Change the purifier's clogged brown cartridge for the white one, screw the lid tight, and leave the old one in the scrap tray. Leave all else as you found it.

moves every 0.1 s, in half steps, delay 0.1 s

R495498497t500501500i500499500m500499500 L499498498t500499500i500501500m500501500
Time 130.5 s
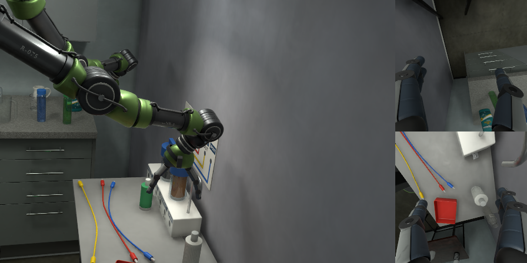C522 R509662534500600500600500507126t500425646i512574647m488574647e452580500 L425662704500600500400500493126t500575645i512426647m488426647e402600629

R496502491500494500500t500509500i500491500m500491500 L502496490500506500500t500491500i500509500m500509500
R495512478500484500500t500512500i500488500m500488500 L508494477500516500500t500488500i500512500m500512500
R496526458500460500500t500511500i500489500m500489500 L520492453500534500500t500489500i500511500m500511500
R498540434500432500500t500510499i500490499m500490499 L535488426500554500500i500502500m500502500
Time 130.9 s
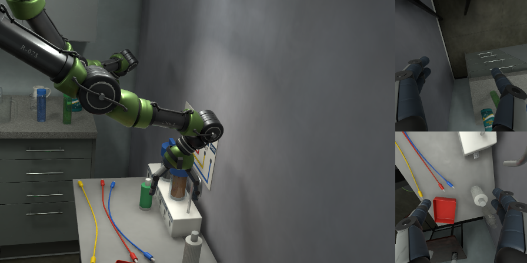C522 R509664532500600500599500515109t500436646i512562647m488562647e452579500 L427662701500600500400500500110t500564646i512437647m488437647e401602626

R504544419500406500500t500511500i500489500m500489500 L550484401500570500500t500491501i500507501m500507501
R506540411500386500500t500511500i500489500m500489500 L559480381500582500500t500497500i500503500m500503500
R509526416500374500500t500512500i500488500m500488500 L562478369500588500500t500497499
R509510422500366500500t500511500i500489500m500489500 L565478366500588500500t500498500
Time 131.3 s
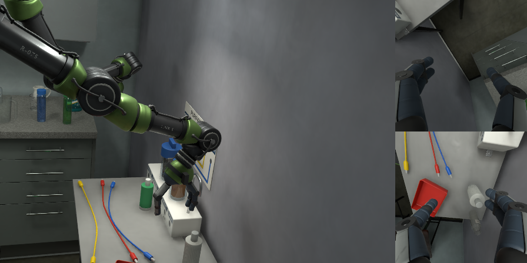C522 R511671520500600501577499564083t500449646i512550647m488550647e451583498 L436660685500600500408500539100t500558646i512442647m488442647e399612610

R511490431498364500500t500511500i500489500m500489500 L565478366500586500500t500484501i500511501m500511501
R510474436498364500500t500511500i500488500m500488500 L565478366500584500500t500501500i500501500m500501500
R511456441497364497500t500512500i500488500m500488500 L565476366500582500500t500494500i500506500m500506500
R508440444497364497500t500512500i500488500m500488500 L565476366500580498500t500508499i500496499m500496499
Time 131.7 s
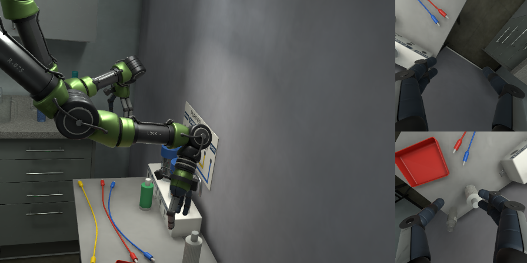C522 R513669511500600502514498599056t500462646i512536647m488536647e438598492 L446656665499600500435499576090t500553646i512446647m488446647e394617594

R505424446497364497500t500502500i500499500m500499500 L565474364499576498500
R501410449498364500500t500510497i500492498m500492498 L565474364498574500500
R496394450498364500500t500505500i500495500m500495500 L565474366498572500500
R492380451499364498500t500510498i500492499m500492499 L565474366500572500500
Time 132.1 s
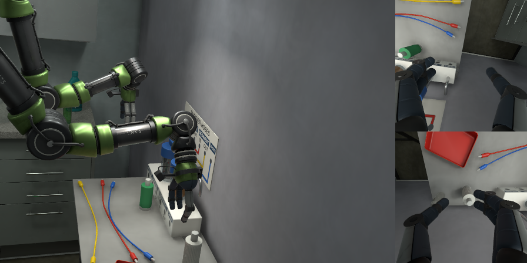C522 R514656503499600502445498583038t500472644i512528646m488528646e425608484 L457653644500600500471500596097t500558646i512443647m488443647e389619585

R490374450497370497500t500519494i500484496m500484496 L565474366500570500500
R487374453497382495500t500504499i500496499m500496499 L565474366498570500500
R487390462499402498500t500495502i500503501m500503501 L565474366498568500500
R487416470499428498500t500489504 L565474366498566500500
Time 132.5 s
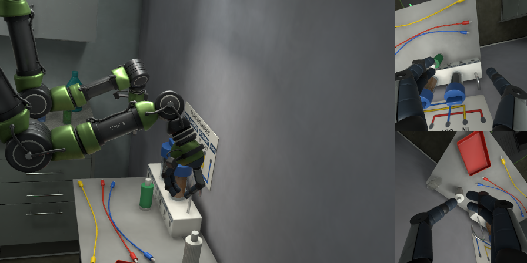C522 R513637496500600501406500533023t500480643i512521645m488521645e419613478 L467649623499600501509499600097t500558646i512443647m488443647e387620581

R490444481498454500500 L565474366499566498500
R492470490500474500500 L567472366499564498500
L565472366498564500500
L565472366498562500500
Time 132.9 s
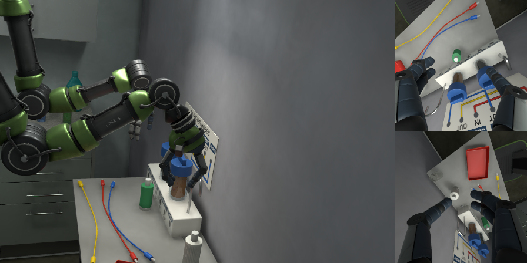C522 R512631494500600500401500513034t500474645i512525646m488525646e419613476 L478645602500600501543499591097t500558646i512443647m488443647e390620578

L565472366498562500500
L565472366498562500500
L563472365498562500500
R498498500 L565472366499562498500
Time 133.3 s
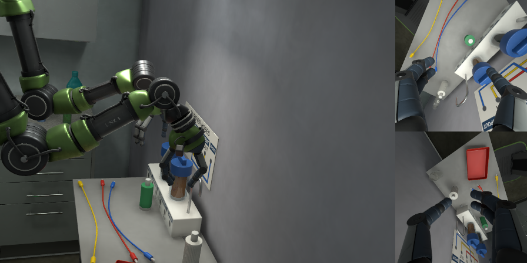C522 R512631494500600500401500512034t500473645i512525646m488525646e419613476 L488641581500600501570500571097t500558646i512443647m488443647e396618575

L563472365498562500500
L565472366498562500500
L562472369498558500500
L560474377499556498500
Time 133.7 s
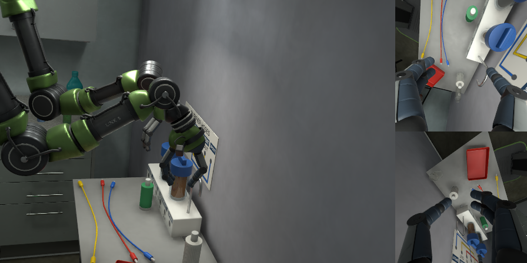C522 R512630494500600500401500512034t500473645i512525646m488525646e419613476 L498637560499600500590500544097t500558646i512443647m488443647e405615570

L549476395499548498500
L537482419499536498500
L524486446498524500500
hold
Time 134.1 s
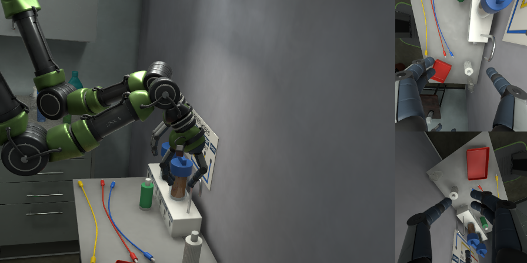C522 R512631494500600500401500512034t500473645i512525646m488525646e419613476 L506634546500600500597500524097t500558646i512443647m488443647e412612565

hold
L499498498500502500500
hold
hold
hold
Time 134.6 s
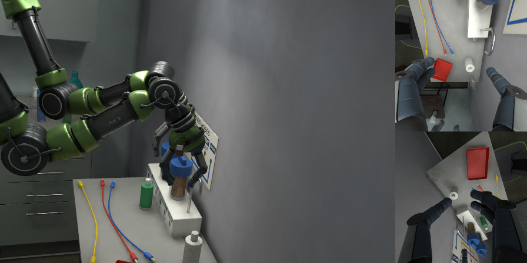C522 R512630494500600500401500512034t500473645i512525646m488525646e419613476 L506633544500600500598500521097t500558646i512443647m488443647e413612564

hold
R496498499
L496498501
hold
R496496501
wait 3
B500501500
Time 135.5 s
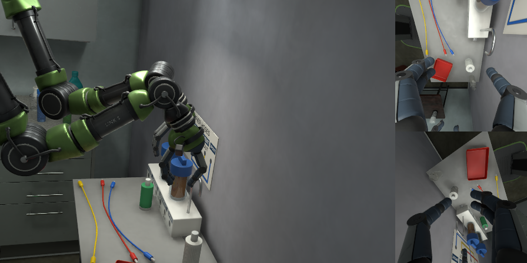C522 R512630494500600500401500512034t500473645i512525646m488525646e419613476 L506633544500600500598500521097t500558646i512443647m488443647e413612564

B498509500
B496522500
R497498505 B493536500
B491547500
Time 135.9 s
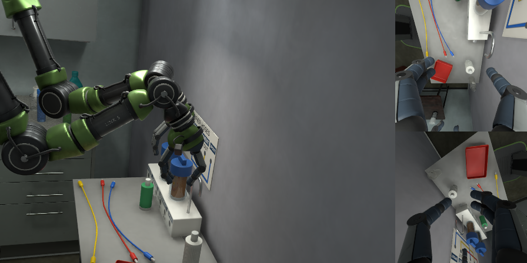C522 R510631500500600501401499512034t500473645i512525646m488525646e417613484 L505633550500600501598500521097t500558646i512443647m488443647e411612572

B489555500
B489558500
B489556500
B491550500
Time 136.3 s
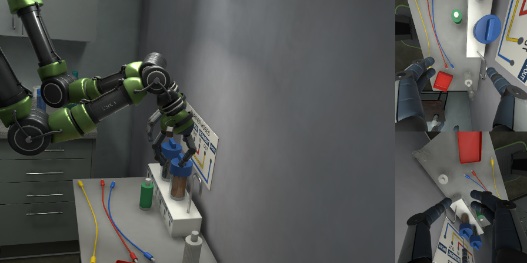C522 R503630526500600500401500512035t500473645i512525646m488525646e411613507 L497633577500600500598500521097t500558646i512443647m488443647e404612596

B492540500
B495527500
B498513500
hold
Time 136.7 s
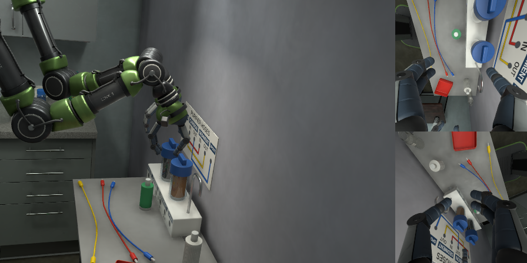C522 R500630538500600500401500512035t500473645i512525646m488525646e408613520 L494633589500600500598500521097t500558646i512443647m488443647e402612608

hold
hold
hold
hold
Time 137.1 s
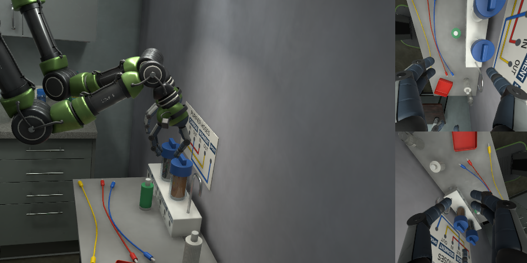C522 R501631536500600501401500512035t500473645i512525646m488525646e408613519 L495633587500600500598500521097t500558646i512443647m488443647e402612608

hold
hold
hold
hold
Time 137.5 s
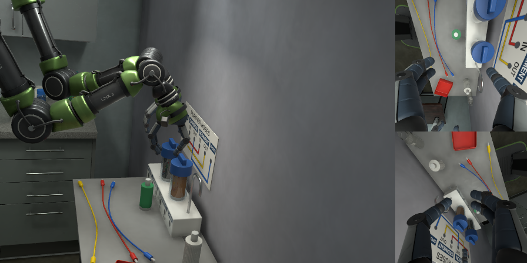C522 R500630538500600500401500512035t500473645i512525646m488525646e408613520 L494633588500600500598500521097t500558646i512443647m488443647e401612608

hold
R498506500e502506500 L498506500e502506500
R496520501e502522500 L496522501e502522500
R495540503e502540500 L495542503e502540500
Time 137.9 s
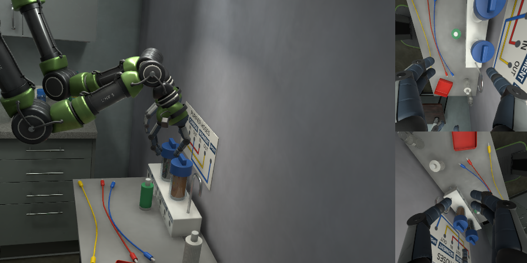C522 R500631537500600501401500512035t500473645i512525646m488525646e408614520 L495634588500600500598500521097t500558646i512443647m488443647e401613608

R498558501e500552500 L498558501e500552500
R498566501e500558500 L498564500e500556500
R498564500e500558500 L498562500e500558500
R498552500e504556501 L498552500e504556499
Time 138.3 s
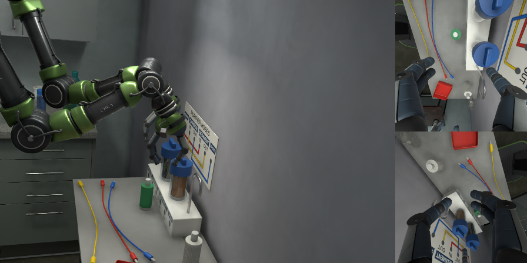C522 R500641537500600500401500512035t500473645i512525646m488525646e407622520 L495644588500600500598500521097t500558646i512443647m488443647e401621608

R498534500e508544502 L498534501e506544500
hold
L498504501
hold
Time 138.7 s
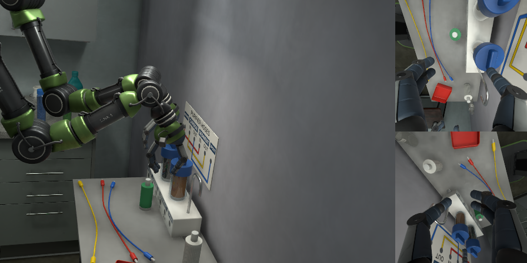C522 R500645537500600500401500512035t500473645i512525646m488525646e408628520 L495648588500600500598500521097t500558646i512443647m488443647e401627608

hold
L514502503
L533506508
L565514518
L589526524
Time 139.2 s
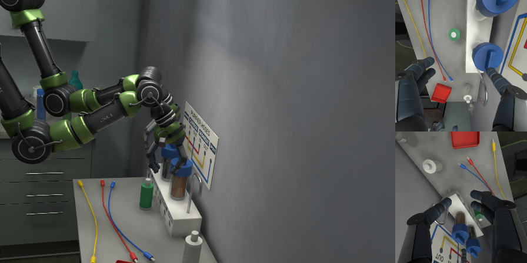C522 R500645537500600500401500512035t500473645i512525646m488525646e408628520 L497649589500600500598500521097t500558646i512443647m488443647e404625608

L592548527
L579566524
L552574515
L527574509
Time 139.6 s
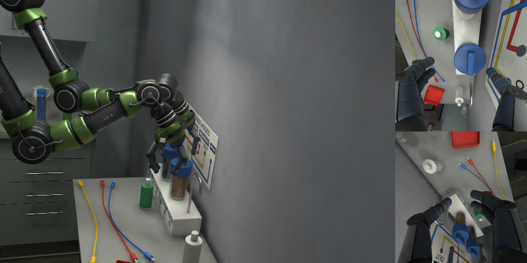C522 R501645537500600500401500512035t500473645i512525646m488525646e408628520 L511656592499600500598501521097t500558646i512443647m488443647e413621608

L507566504
L500554502
L500538502
hold
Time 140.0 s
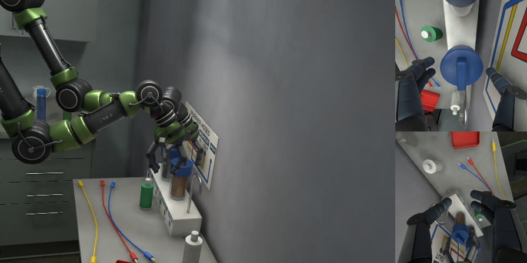C522 R500645537500600500401500512035t500473645i512525646m488525646e408628520 L513666593500600500598500521097t500557646i512443647m488443647e412621608

hold
Lt500502499
hold
hold
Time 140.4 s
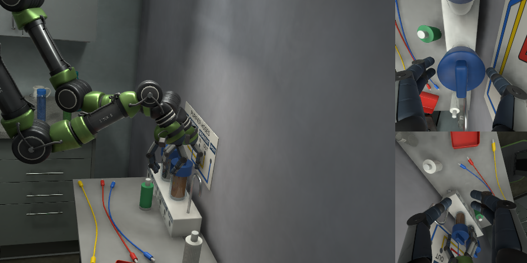C522 R500645537500600500401500512035t500473645i512525646m488525646e408628520 L513668593501600500598499521097t500558646i512443647m488443647e412621609

hold
Lt500496500i500504500m500504500
L500498502500498502500t500495500i500505500m500505500
L500496502500496502500t500495500
Lt500495500i500505500m500505500
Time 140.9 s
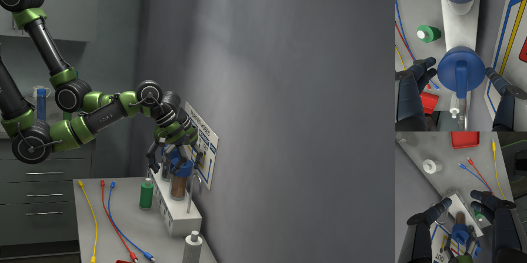C522 R500645537500600500401500512035t500473645i512525646m488525646e408628520 L514668593501600500598499522089t500553645i512447647m488447647e412621609

L500496502500496502500t500495500i500505500m500505500
L500496502500494502500t500495500i500505500m500505500
Lt500495500i500505500m500505500
L498498501498494501500t500495500i500505500m500505500
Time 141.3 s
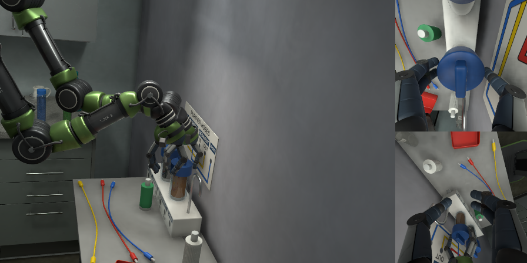C522 R500645537500600500401500512035t500473645i512525646m488525646e408628520 L514668593500600500597500524078t500547646i512452647m488452647e412621608

Lt500501500i500505500m500505500
L498498501500496500500t500501500i500501500m500501500
L498498501500496500500t500487499i500509500m500509500
L498498500500492500500t500473495i500518498m500518498
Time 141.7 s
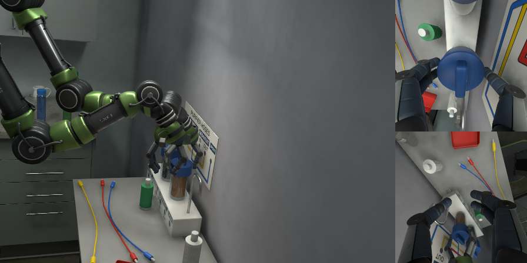C522 R500645537500600500401500512035t500473645i512525646m488525646e408628520 L514668593500600500597500526075t500547646i512455647m488455647e412621608

L498498500500482500500t500464491i500527496m500527496
L498498500500466500500
L498498501500442500500t500465491i500528495m500528495
L498498501498422500500
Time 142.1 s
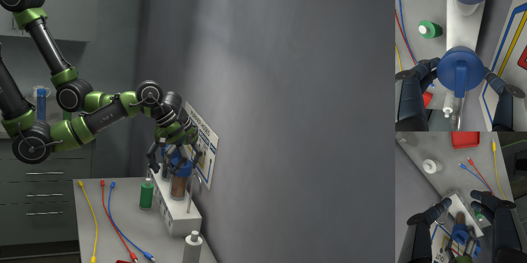C522 R500645537500600500401500512035t500473645i512525646m488525646e408628520 L514668593500600500592500539072t500544645i512456646m488456646e413620607

L498498501500412500500
L496498499500414500500
L498498500500428500500
L498498500500446500500
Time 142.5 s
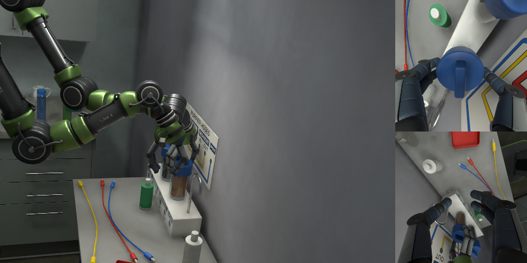C522 R500645537500600500401500512035t500473645i512525646m488525646e408628520 L514668593500600500566501575071t500544645i512455646m488456646e419616604

L498498500500466500500
hold
hold
hold
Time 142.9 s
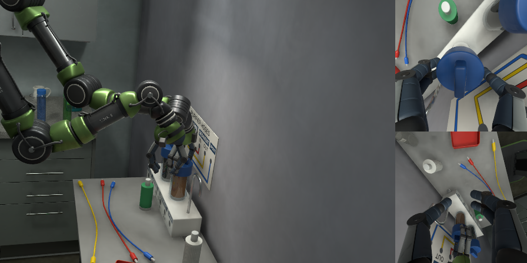C522 R500645537500600500401500512035t500473645i512525646m488525646e408628520 L514668593500600500555501584071t500544645i512455646m488456646e421614603

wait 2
L498496500t500482498i500514499m500514499
Lt500499500i500500501m500500501
L498494500t500501500i500499500m500499500
Lt500502500i500498500m500498500
L498492500t500503500i500497500m500497500
L496490501500502498500t500508500i500492500m500492500
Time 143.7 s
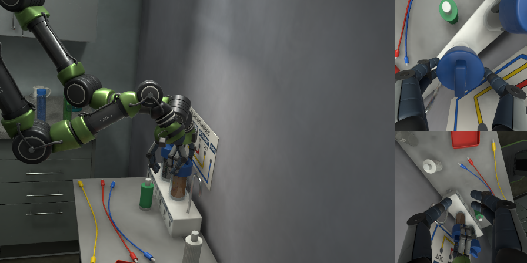C522 R500645537500600500401500512035t500473645i512525646m488525646e408628520 L514668593499600499555501584077t500547645i512453647m488453647e421614603

L484480508500514500500t500510500i500492500
L468470519500530500500t500506501i500495500m500495500
L459460525500542500500i500499500
L453458523500548500500
